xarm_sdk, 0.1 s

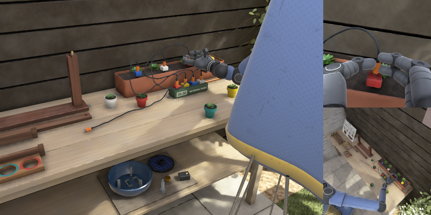R 884 -676 159, 98 -22 2, -22 -97 8, 4, tips 0 -14 158, 15 11 160, -15 14 161. Base. Camera -83 630 687, 59 -66 -47, -74 -67 2
arm.set_servo_cartesian([884.4, -676.0, 158.6, 75.4, -85.0, 91.8])
arm.set_gripper_position(23)
arm.move_thumb(0.0, -14.2, 158.1)
arm.move_index(15.2, 10.9, 159.9)
arm.move_middle(-15.2, 14.0, 161.3)
base.move(0.0, 0.0, 0.0)

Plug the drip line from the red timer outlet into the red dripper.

arm.set_servo_cartesian([884.1, -675.2, 154.6, 75.2, -85.0, 92.0])
arm.set_gripper_position(0)
arm.move_thumb(0.0, 3.7, 146.1)
arm.move_index(15.2, -3.9, 151.8)
arm.move_middle(-15.2, -5.0, 150.3)
